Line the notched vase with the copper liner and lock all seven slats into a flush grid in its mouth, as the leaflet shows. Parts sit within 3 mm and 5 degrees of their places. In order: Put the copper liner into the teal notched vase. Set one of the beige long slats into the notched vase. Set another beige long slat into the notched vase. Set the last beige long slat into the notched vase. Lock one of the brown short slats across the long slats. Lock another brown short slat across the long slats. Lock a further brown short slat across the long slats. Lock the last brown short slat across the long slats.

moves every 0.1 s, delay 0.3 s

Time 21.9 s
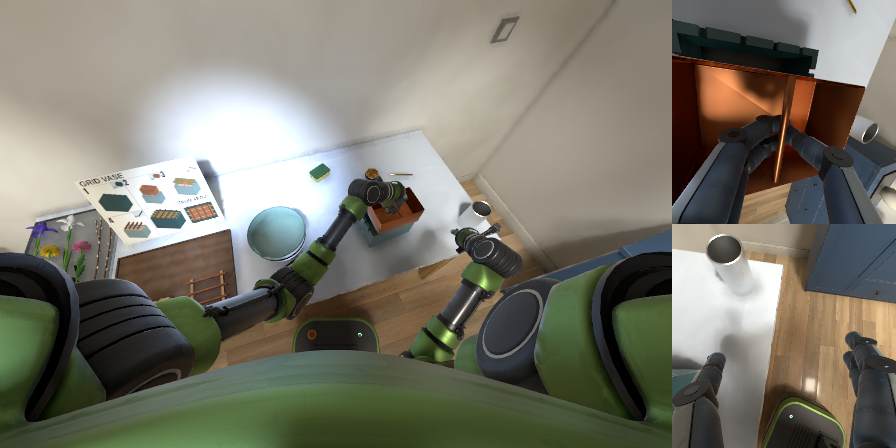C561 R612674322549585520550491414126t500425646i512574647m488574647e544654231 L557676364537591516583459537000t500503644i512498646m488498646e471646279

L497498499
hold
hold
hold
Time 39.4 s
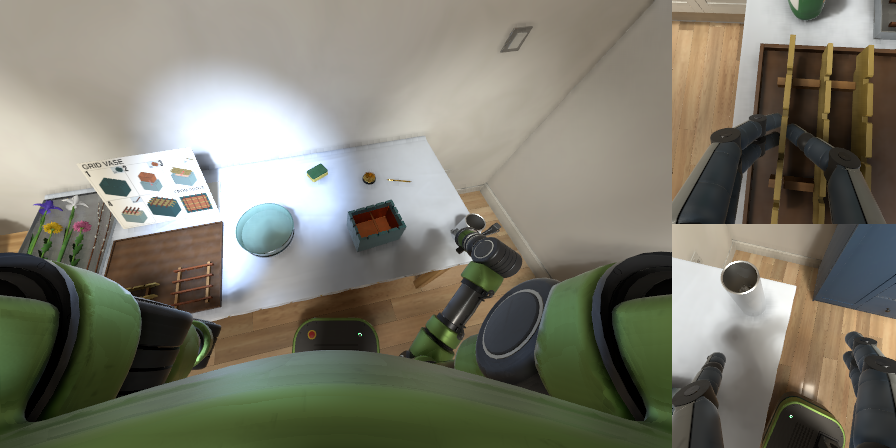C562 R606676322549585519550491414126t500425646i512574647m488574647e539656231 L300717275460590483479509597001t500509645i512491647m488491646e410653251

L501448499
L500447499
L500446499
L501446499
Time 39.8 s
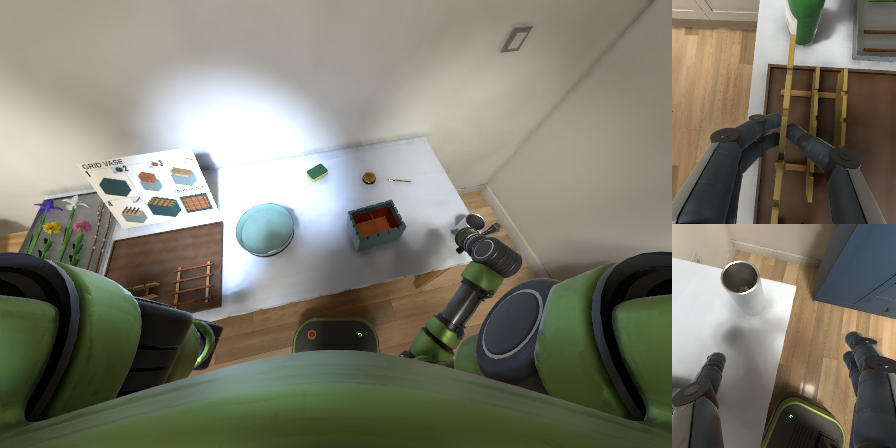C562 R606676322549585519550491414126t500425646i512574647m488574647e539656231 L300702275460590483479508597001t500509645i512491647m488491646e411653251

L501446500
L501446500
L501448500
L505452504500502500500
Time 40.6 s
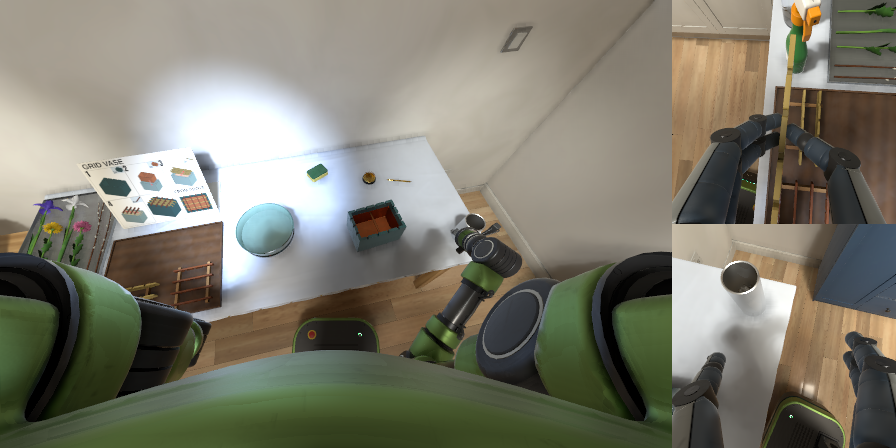C562 R606676322549585519550491414126t500425646i512574647m488574647e539656231 L300667276460590484480508598001t500509645i512491647m488491646e404651252

L548501542500521499500
L553505545500523499500
L555507545500523500500
L556507544500523500500
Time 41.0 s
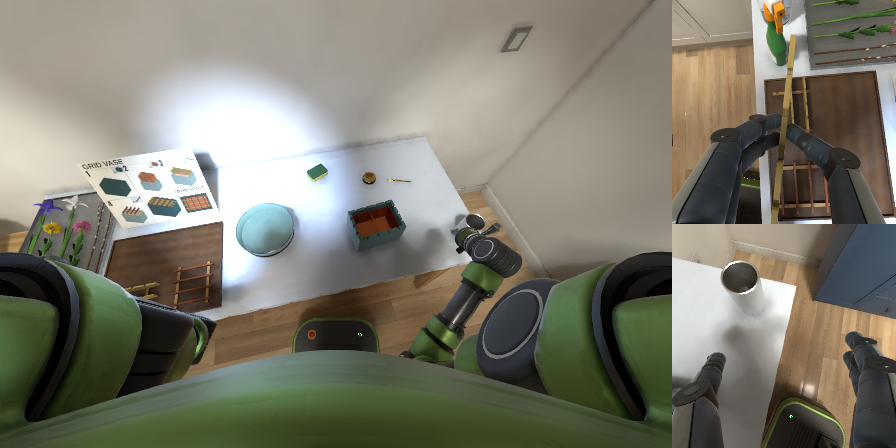C562 R606676322549585519550491414126t500425646i512574647m488574647e539656231 L311662285458590491497509600001t500509645i512491647m488491646e407652254

L557507542500523500500
L558507541501523499500
L559507540501522499500
L559507539501522499500
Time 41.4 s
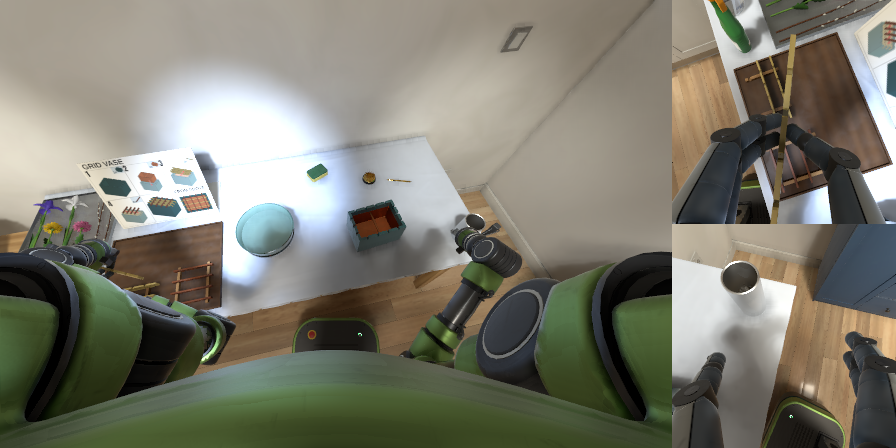C562 R606676321549585519550491414126t500425646i512574647m488574647e539656231 L328664301456590502523509597001t500509645i512491647m488491646e417655254

L560507537500522499500
L561507536500522500500
L561507535500521500500
L562508533501521499500
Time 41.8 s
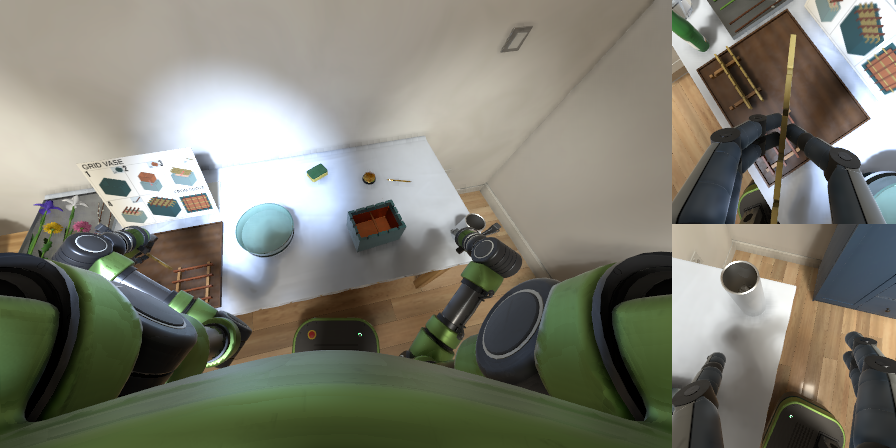C562 R606676321549585519550491414126t500425646i512574647m488574647e539656231 L348666315459590513547509588001t500509645i512491647m488491646e426657253

L562507532501521499500
L563507530501520499500
L563507529500520499500
L564507527500520499500
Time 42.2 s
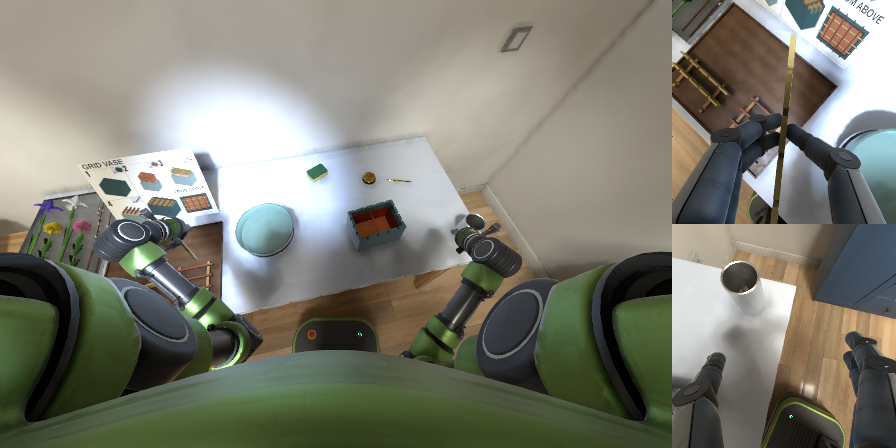C562 R606676321549585519550491414126t500425646i512574647m488574647e538656231 L369669327463590522567509574001t500509645i512491647m488491646e433658251

L565507526500521500500
L566507525501521500500
L567507524501521499500
L567507522501520499500
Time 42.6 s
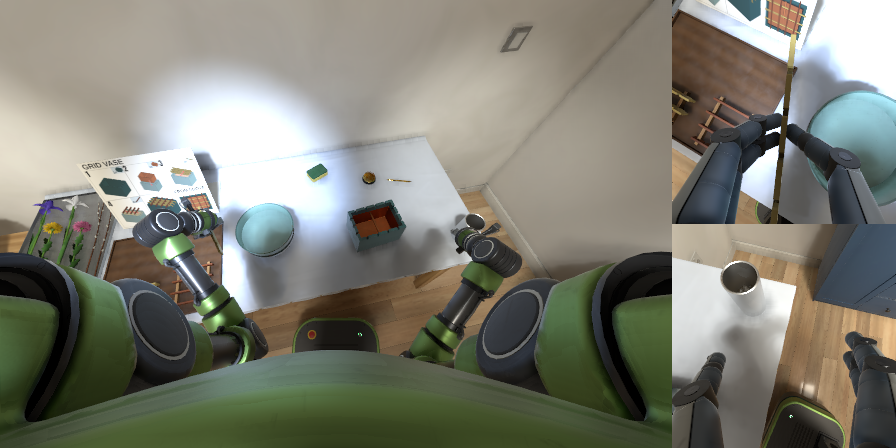C562 R606676321549585519550491414126t500425646i512574647m488574647e538656231 L390672338469590530582509556001t500509645i512491647m488491646e437658249

L567507520500521499500
L568507518500521499500
L568507517500521499500
L569507516501521499500
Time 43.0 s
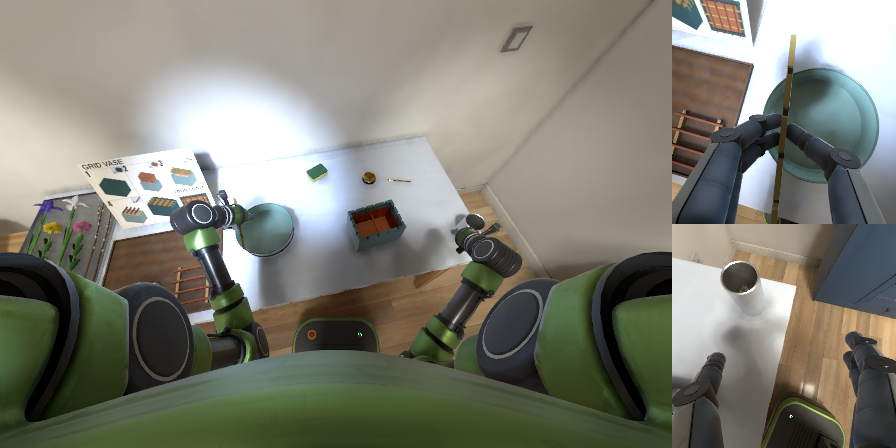C562 R606676321549585519550491414126t500425646i512574647m488574647e538656231 L412674346477590537593510535001t500509645i512491647m488491646e439658247

L569507514501522499500
L569507512500522499500
L570507510500522499500
L570507509500522499500
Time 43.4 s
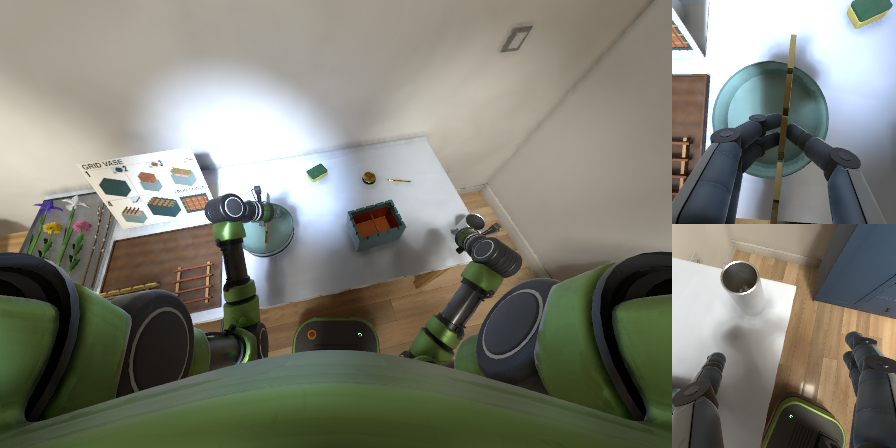C562 R606676321549585519550491414126t500425646i512574647m488574647e538656231 L435677352486590541599510512001t500509645i512491647m488491646e439658248

L569507508500523499500
L569507506500524499500
L568507505500524499500
L568507502500525499500
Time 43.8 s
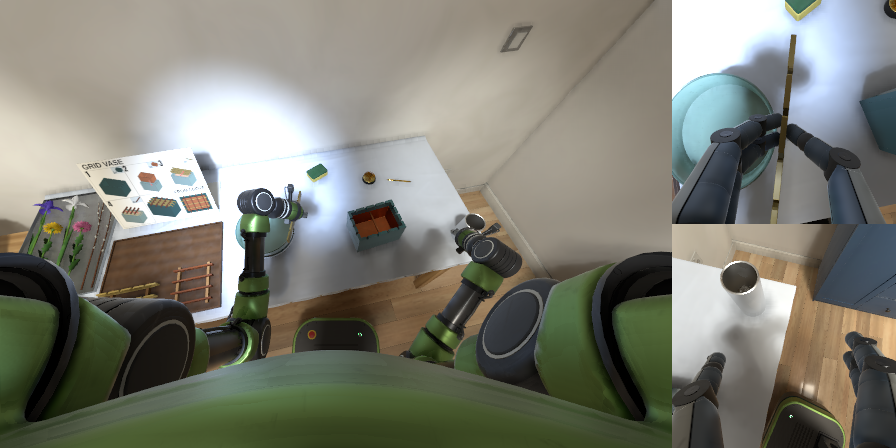C562 R606676321549585519550491414126t500425646i512574647m488574647e538656231 L459680356497590543599509487001t500509645i512491647m488491646e440658253

L567507501500525500500
L566506500500525500500
L564506499500525499500
L561506497500525499500
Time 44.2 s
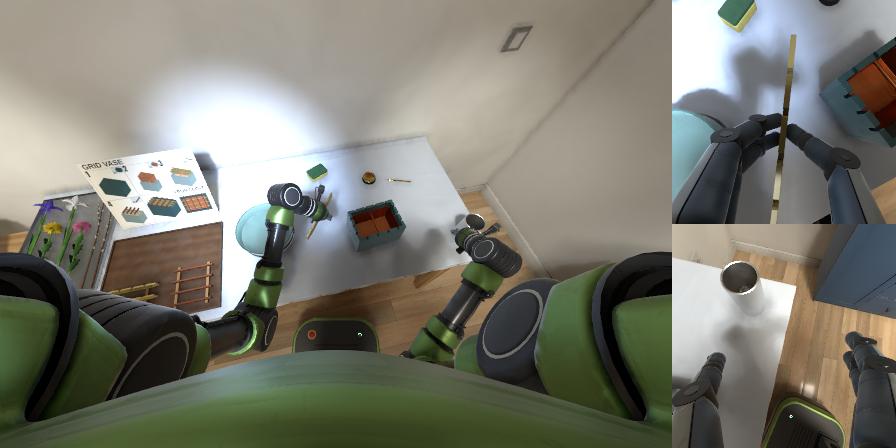C562 R606676321549585519550491414126t500425646i512574647m488574647e538656231 L482682358509590542591509460001t500509645i512491647m488491646e442657260

L559505496500525499500
L556505495500524499500
L553505494500524499500
L550505494500524499500
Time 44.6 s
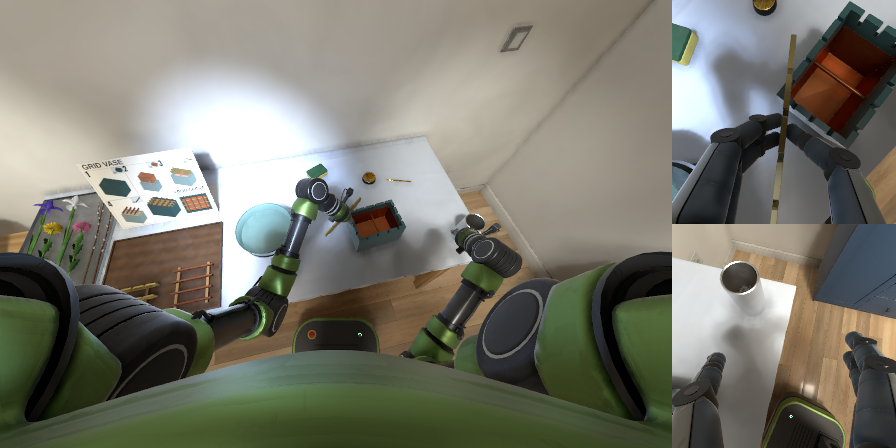C562 R606676321549585519550491414126t500425646i512574647m488574647e538656231 L504685358521590537576509435001t500509645i512491647m488491646e448655269

L546504494500523500500
L541504494500522500500t500489495i500511495m500510496
L536505494500519500500
L527507495500515500500
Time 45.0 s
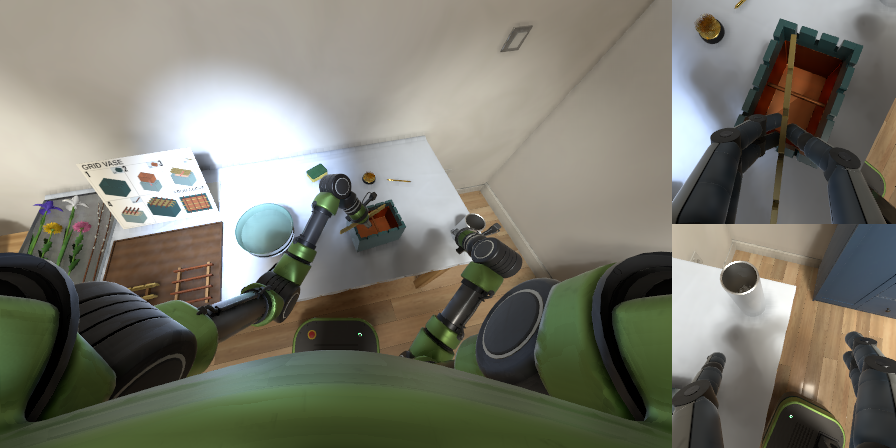C562 R606676321549585519550491414126t500425646i512574647m488574647e538656231 L522687356531590530555509417001t500509645i512491647m488491646e455651277

L520507496500511499500
L511507498500507499500
L505506498
hold
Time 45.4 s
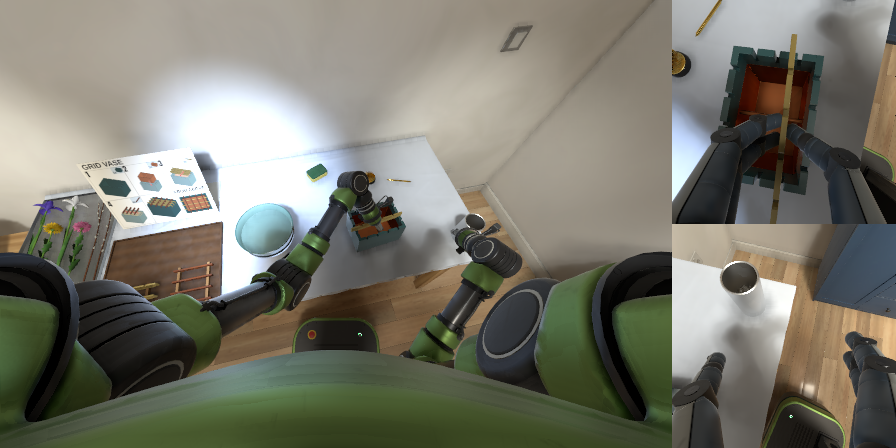C562 R606676321549585519550491414126t500425646i512574647m488574647e538656231 L534689354536590523536509407001t500509645i512491646m488491646e462647284

L500501499
hold
hold
hold
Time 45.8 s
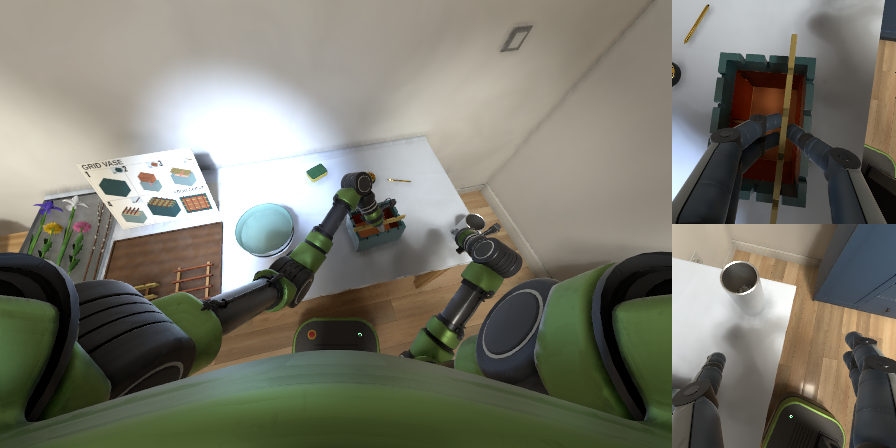C562 R606676321549585519550491414126t500425646i512574647m488574647e538656231 L536691354538590521532509406001t500509645i512491646m488491646e464645285

hold
hold
L498499499
L497499499
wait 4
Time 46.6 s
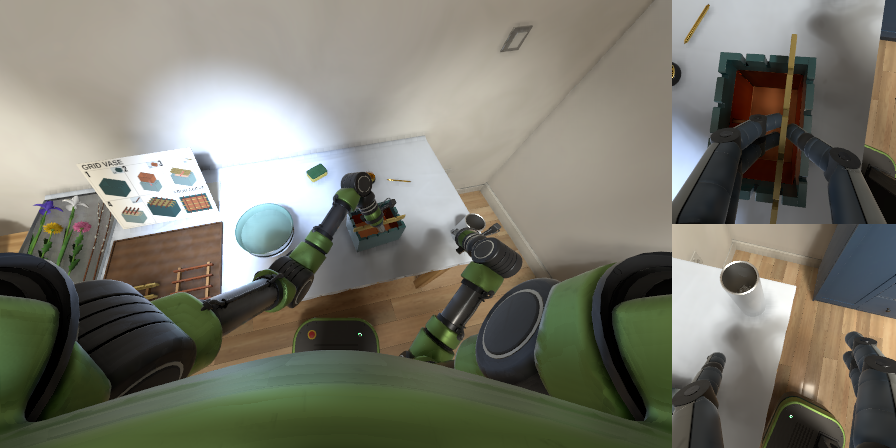C562 R606676321549585519550491414126t500425646i512574647m488574647e538656231 L536691354538590521532509406001t500509645i512491646m488491646e464645285

L500501499501499501500
L501502499501498501500
L502504499
L501505499
L500506499
L499505499
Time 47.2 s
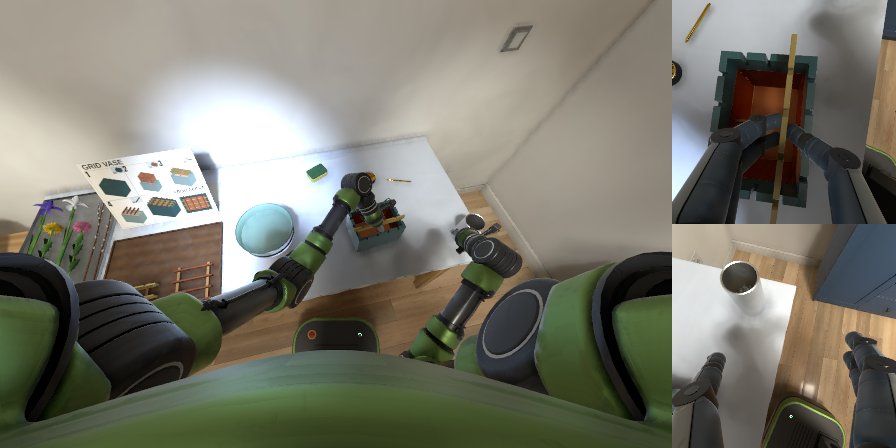C562 R606676321549585519550491414126t500425646i512574647m488574647e538656231 L536691354537590522533510406001t500509645i512491646m488491646e464646285

L499506499
L499506499
L499506499
L499506499
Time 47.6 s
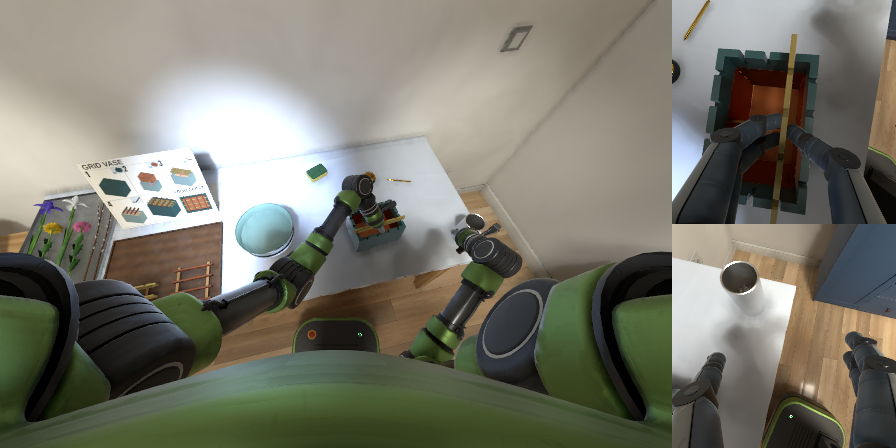C562 R606676321549585519550491414126t500425646i512574647m488574647e538656231 L537693354536590523533510406001t500509645i512491646m488491646e464646285

L499506499
L499506499
L499506499
L499505499
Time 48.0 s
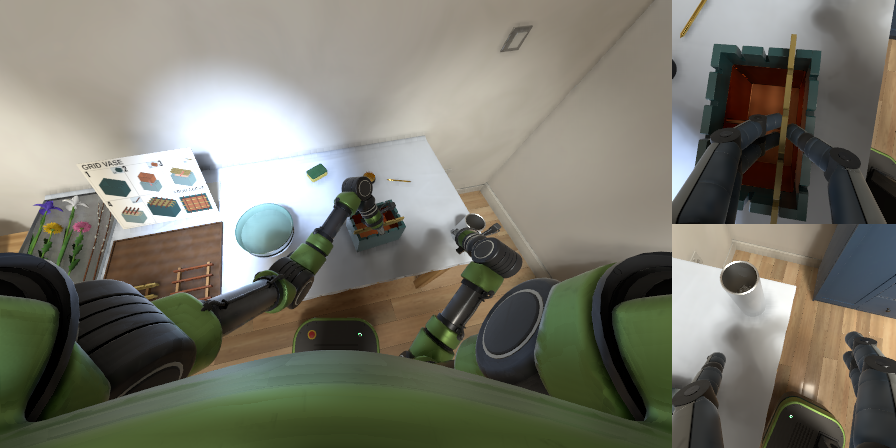C562 R606676321549585519550491414126t500425646i512574647m488574647e538656231 L537696354536590523534510406001t500509645i512491647m488491646e464646285

L499505499
L499505499
L499504499
hold
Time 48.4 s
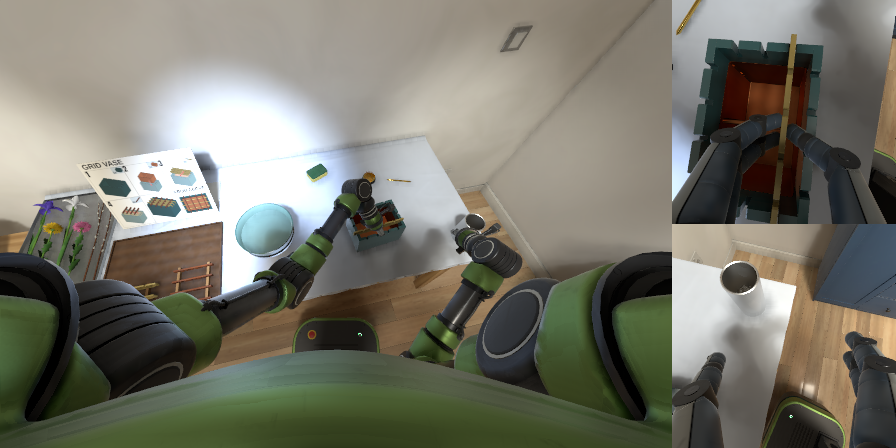C562 R606676321549585519550491414126t500425646i512574647m488574647e538656231 L537698354536590523534510406001t500509645i512491647m488491646e464646285

hold
Lt500492497i500509496m500508497
L499501499t500497499i500503499m500503499
L499500499t500501500i500499500m500499500
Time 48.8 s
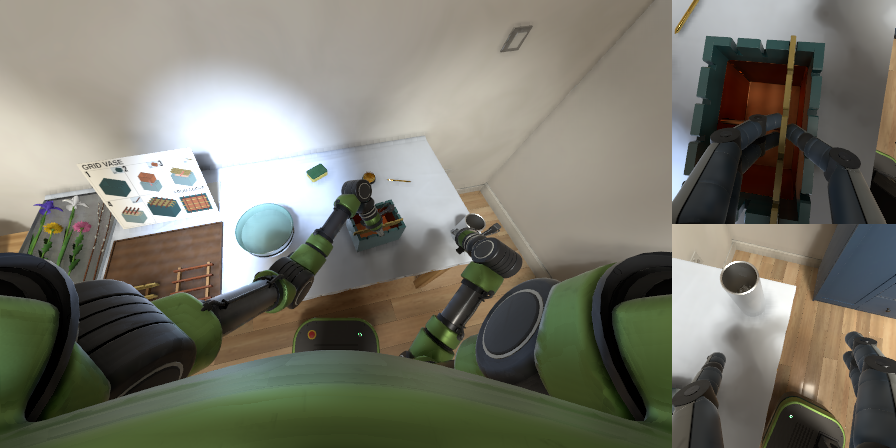C562 R606676321549585519550491414126t500425646i512574647m488574647e538656231 L537699354537590523534510406001t500509645i512491647m488491646e464646285

L499499499
L499496498501499500500t500502500i500498500m500498500
L497491498t500503500i500497500m500497500
L492486499501496500500t500507500i500494500m500494500
L485482500500493500500t500507500
L474484502500487500500t500504500
L464487503500483500500
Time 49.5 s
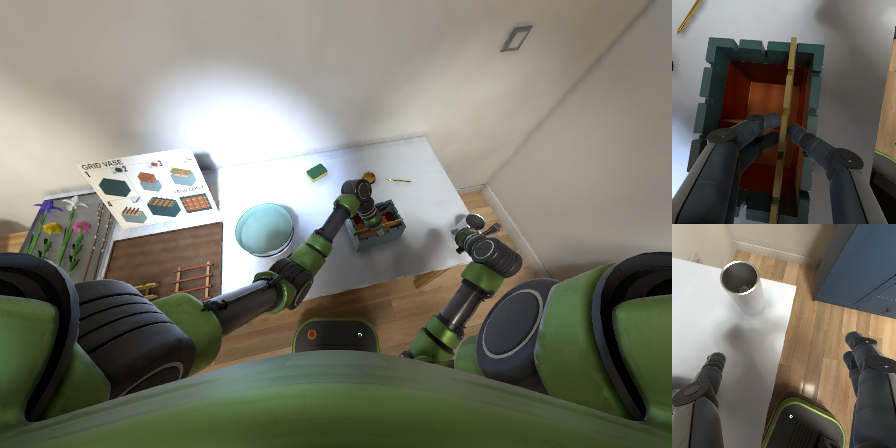C562 R606676321549585519550491414126t500425646i512574647m488574647e538656231 L536697354536590523534510407007t500512645i512488647m488488646e464646284

L455491503500479500500
L450493503500477500500
L446495502500475500500
L443496502500475500500
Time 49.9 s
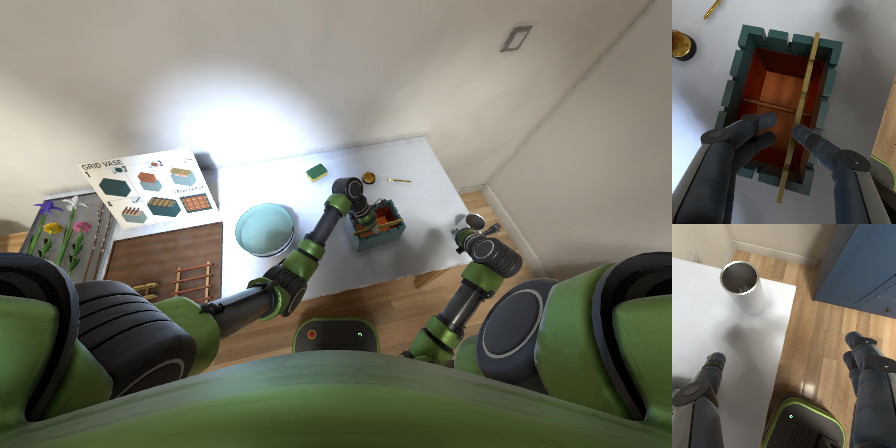C562 R606676321549585519550491414126t500425646i512574647m488574647e538656231 L527693355532590528548510413016t500517645i512484647m488484646e460649280

L441496502500475500500
L439495502500475500500
L438495501501475500500
L436495499501475500500
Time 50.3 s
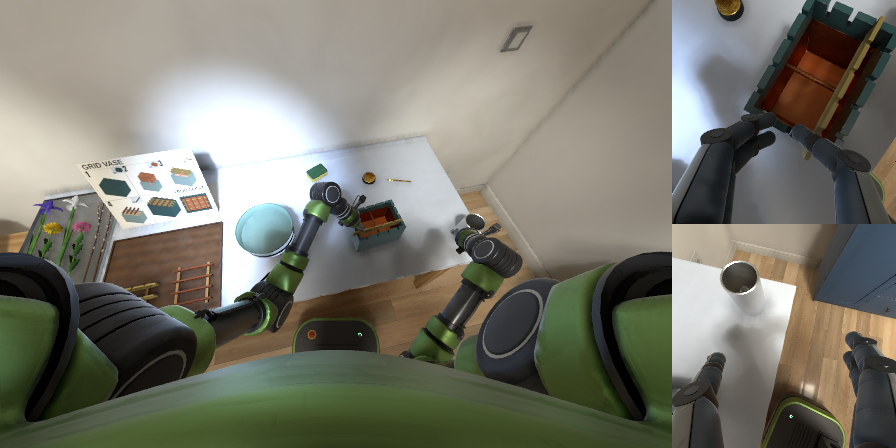C562 R606676321549585519550491414126t500425646i512574647m488574647e538656231 L509691356523590536570510430016t500517645i512483647m488484646e451654272

L434495498500475500500
L433495497500475500500
L431496497500475500500
L430496496500476501500
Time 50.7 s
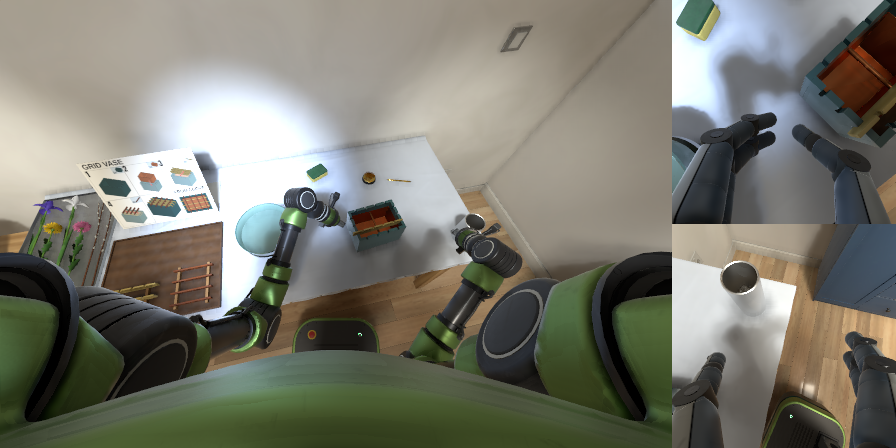C562 R606676321549585519550491414126t500425646i512574647m488574647e538656231 L488689357512590541588510453016t500517645i512483647m488484646e444656262

L430496494500476501500
L430496492500476501500
L430497490501476500500
L430498490501477501500
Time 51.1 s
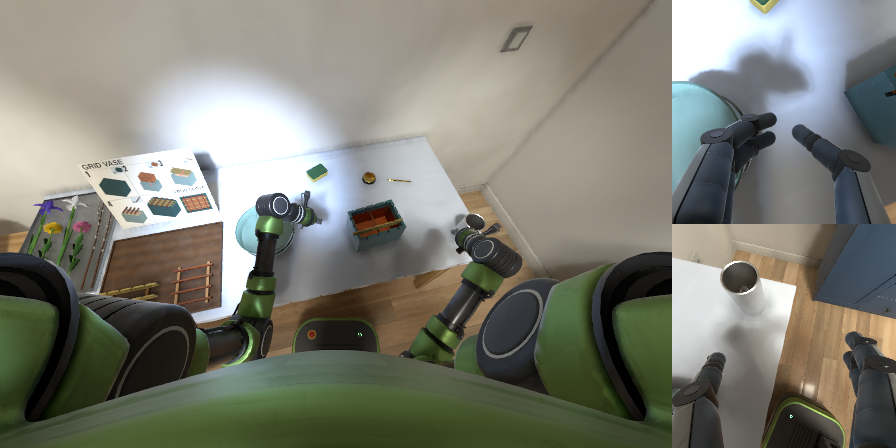C562 R606676321549585519550491414126t500425646i512574647m488574647e538656231 L465688356501590543597509479016t500517645i512483647m488484646e440658254

L430499488500477501500
L430500487500478501500
L431500485500478500500
L431500484500478501500
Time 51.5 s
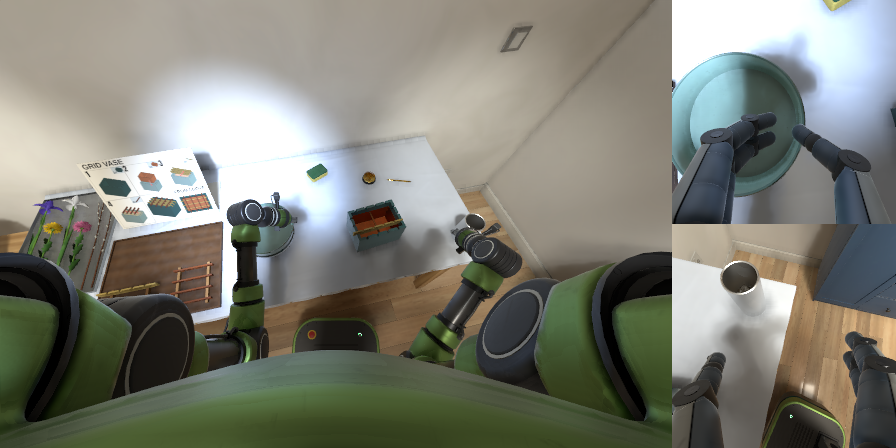C562 R606676321549585519550491414126t500425646i512574647m488574647e538656231 L441687353489590542599509506016t500517645i512483647m488484646e439658247

L432500482500478501500
L432500481500478501500
L432501479500479501500
L432502478500479501500
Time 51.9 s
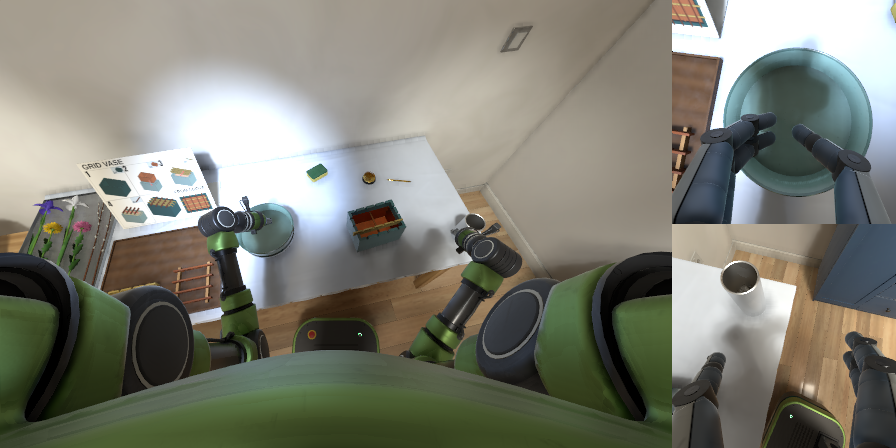C562 R606676321549585519550491414126t500425646i512574647m488574647e538656231 L418687349479590538595509531016t500517645i512483647m488484646e440658244

L432505477500479501500
L432507475500478501500
L433510474500478501500
L434511473500478501500
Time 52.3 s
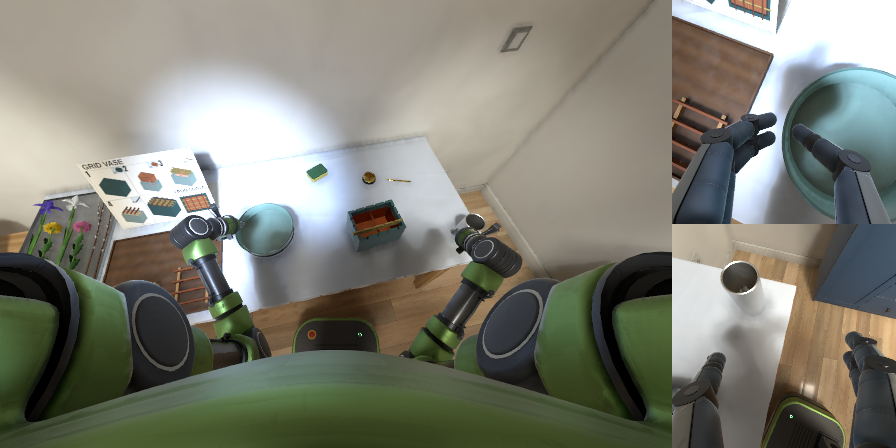C562 R606676321549585519550491414126t500425646i512574647m488574647e538656231 L395688342471590532584509553016t500517645i512483647m488484646e441658244

L434513472500478501500
L435513470500479501500
L436513469500479501500
L437513468500479501500
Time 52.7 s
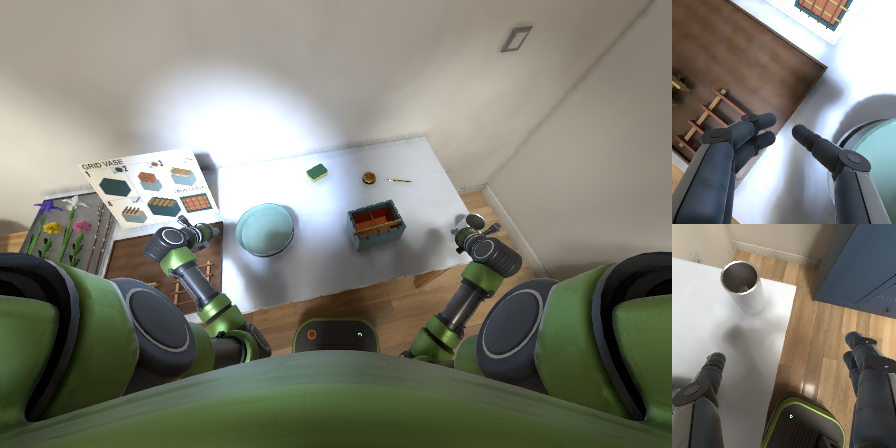C562 R606676321549585519550491414126t500425646i512574647m488574647e538656231 L372691333464590523568509573016t500517645i512483647m488484646e439658246

L438513467500478500500
L438512466500478500500
L439512465500478501500
L440512463500478501500
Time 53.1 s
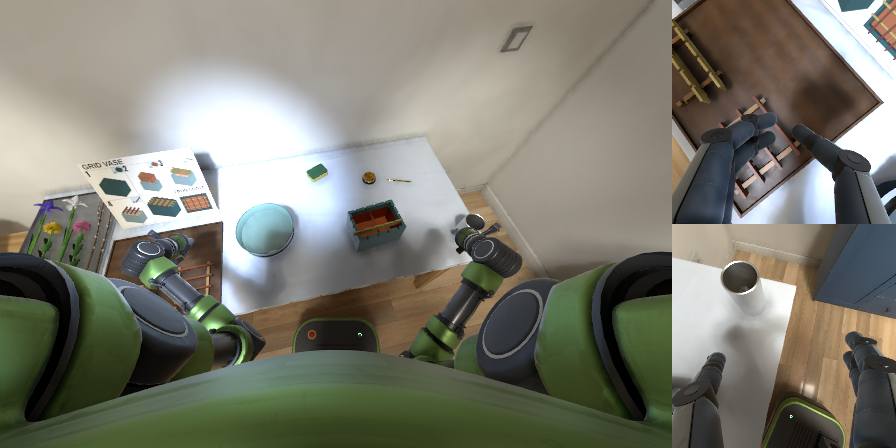C562 R606676321549585519550491414126t500425646i512574647m488574647e539656231 L351696322459590514548509587016t500517645i512483647m488484646e435658249

L441512462500478501500
L441512460499478501500
L442513460499477501500
L443513459500477501500
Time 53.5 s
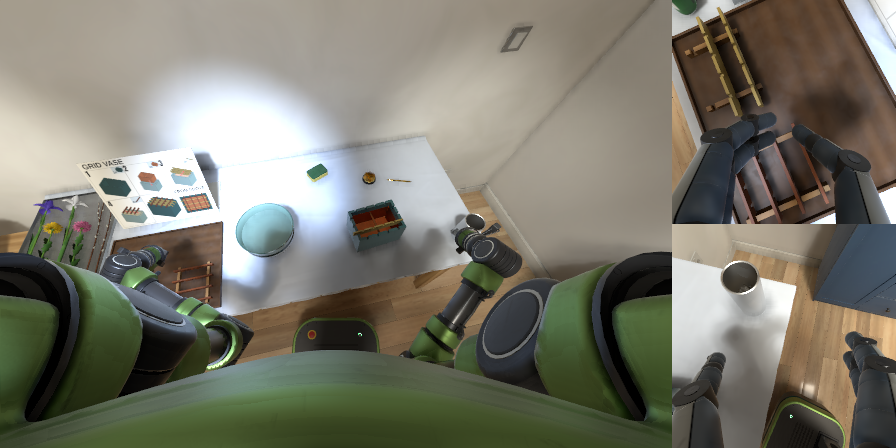C562 R606676321549585519550491414126t500425646i512574647m488574647e539656231 L330700310457590503525508597016t500517645i512483647m488484646e427657252

L447515460500478501500
L451516462500479500500
L461517469500483501500
L471517477500488501500
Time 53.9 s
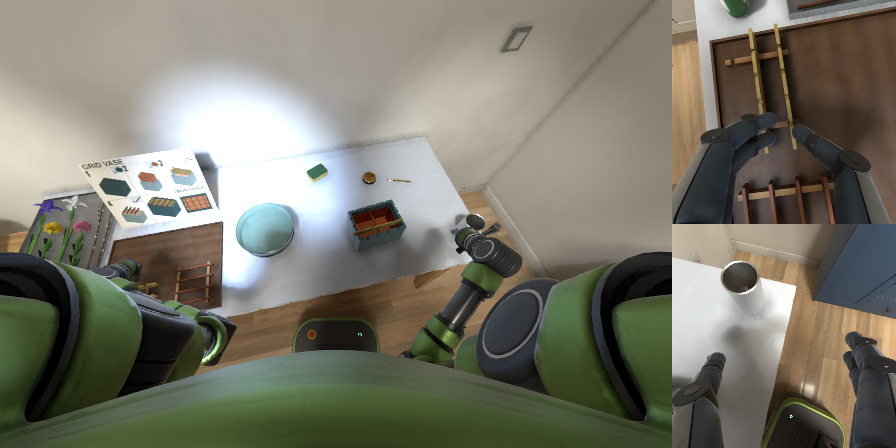C562 R606676322549585519550491414126t500425646i512574647m488574647e539656231 L311705297458590492498508600016t500517645i512483647m488484646e417655254

L484515487500493501500
L493512494
hold
L501503499
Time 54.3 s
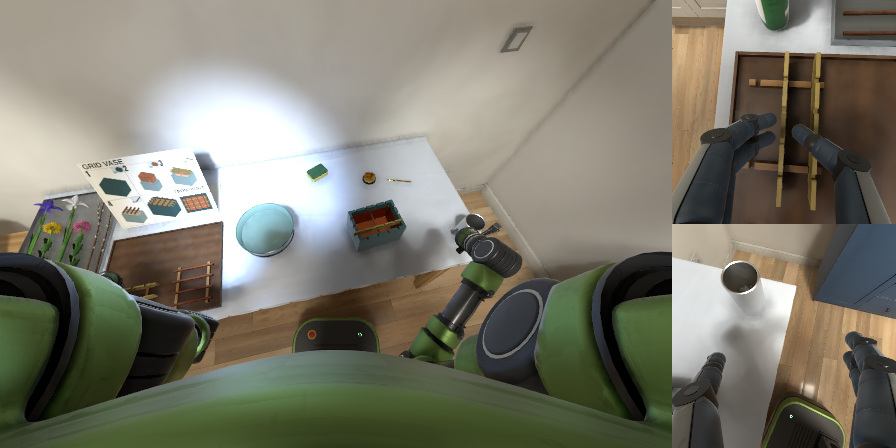C562 R606676322549585519550491414126t500425646i512574647m488574647e539656231 L298711286460590484480508598016t500517645i512483647m488484646e408652255

hold
hold
hold
hold
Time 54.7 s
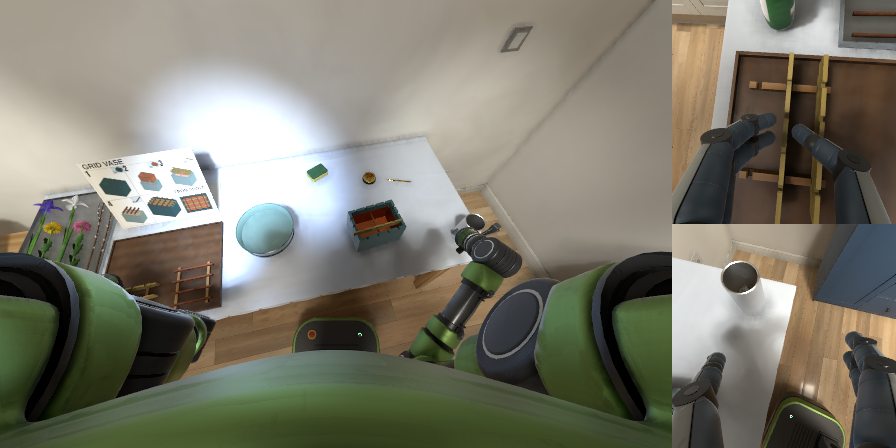C562 R606676322549585519550491414126t500425646i512574647m488574647e539656231 L297714285460590483478508597016t500517645i512483647m488484646e406651255

hold
hold
L502498500
hold
hold
L502499499
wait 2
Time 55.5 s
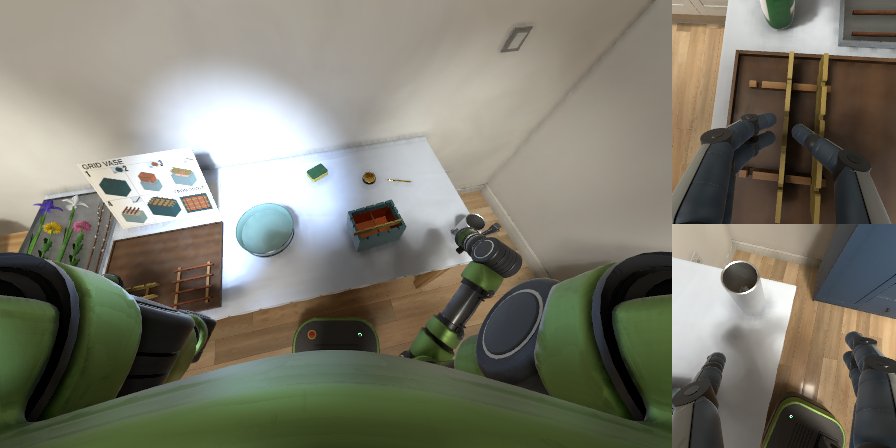C562 R606676322549585519550491414126t500425646i512574647m488574647e539656231 L297714286460590483478508597016t500517645i512483647m488484646e406651255

L501503499
L500507499
L500512499
L500515499i500501500
L501514499t500497499i500504499m500503499
L501511500t500501500i500501500m500500501
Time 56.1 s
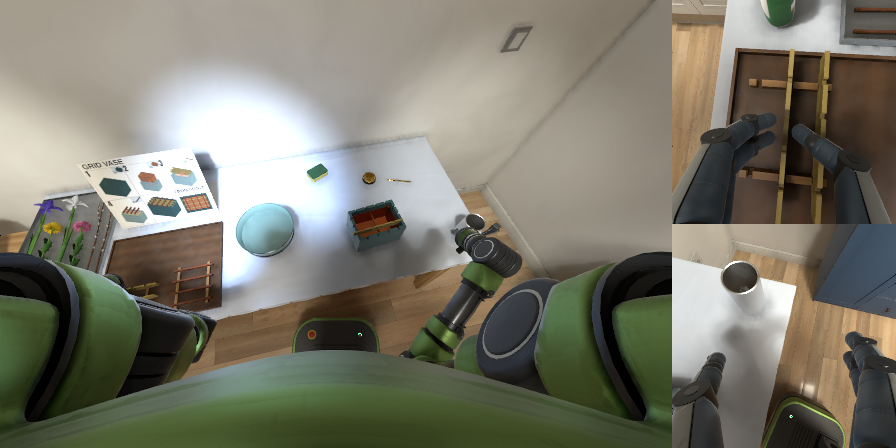C562 R606676322549585519550491414126t500425646i512574647m488574647e539656231 L297715286460590483478508597016t500517645i512483647m488484646e406651255

Lt500498499i500503499m500502499
Lt500500501i500499500m500499500
hold
L501499499t500498501i500503501m500503501
